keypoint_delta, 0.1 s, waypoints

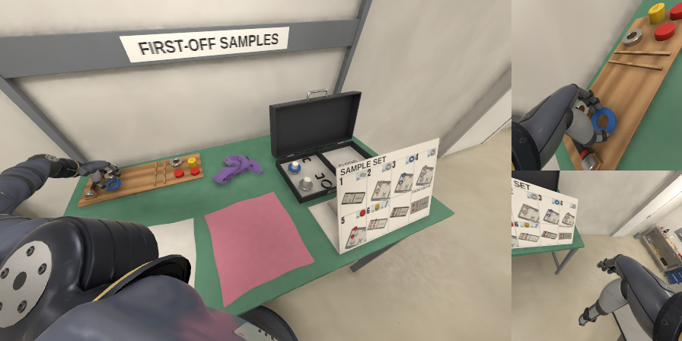R 578 235 -41, 0 100 0, 52 0 85, 96, tips 15 -12 123, 21 106 124, 4 106 125, -13 107 122, -28 104 102. L -612 564 484, 0 100 2, -17 2 -99, 41, tips 15 -13 124, 24 -67 125, 6 -71 125, -10 -43 56, -22 -42 51. Base. Head 32 46. Camera 1460, 0 72 70, 100 0 0

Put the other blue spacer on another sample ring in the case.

R500500500 L517484497501499514497500486t500491499i500503499m500505498r500500500l500500500 B500500500 E497500
